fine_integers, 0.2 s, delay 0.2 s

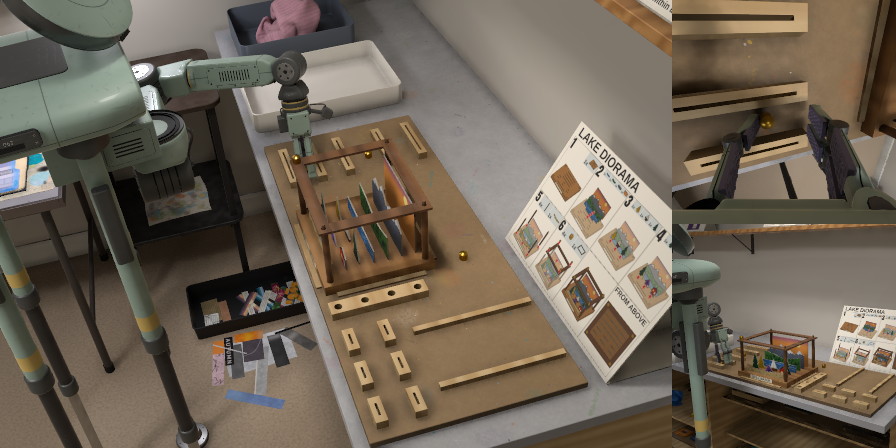R 567 128 44, -6 -25 -97, -22 -94 25, 61. Base. Camera 117 -1370 1126, 25 73 -63, 92 -39 -9
56701,12828,4401,28667,-3275,-416,6072,0,0,0

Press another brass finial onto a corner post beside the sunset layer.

56078,10145,4017,30046,-3446,-129,6071,-8,-6,1
